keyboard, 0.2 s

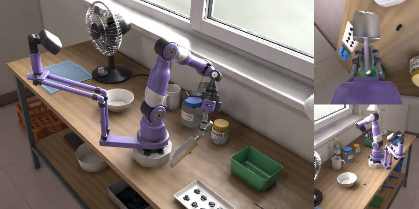R 179 784 1026, -22 82 -53, 11 56 82, 18. Camera 924, 1 55 84, 100 -2 0

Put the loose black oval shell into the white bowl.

> a2 f10 s5 i1 q5 j6 x18
